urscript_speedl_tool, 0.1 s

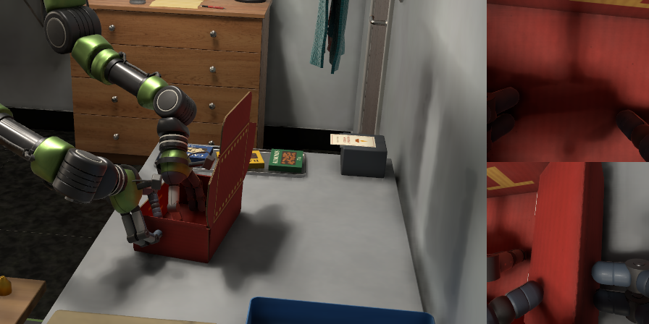R -145 657 1222, 51 83 23, -10 32 -94, 34, tips 0 -26 128, 12 25 130, -12 25 130. L -94 686 1343, 24 97 -4, -26 2 -97, 82, tips 0 49 145, 12 -48 147, -12 -51 145. Camera 1486, 1 38 92, 100 -3 0

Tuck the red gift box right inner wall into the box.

speedl(in_tool([0.000, 0.000, 0.000, 0.00, 0.00, 0.00]), a=5) # right
rq_move(193) # right
set_thumb([0.000, 0.000, 0.000]) # right
set_index([0.000, 0.000, 0.000]) # right
set_middle([0.000, 0.000, 0.000]) # right
speedl(in_tool([0.000, 0.000, 0.000, 0.00, 0.00, 0.00]), a=5) # left
rq_move(93) # left
set_thumb([0.000, 0.000, 0.000]) # left
set_index([0.000, 0.000, 0.000]) # left
set_middle([0.000, 0.000, 0.000]) # left
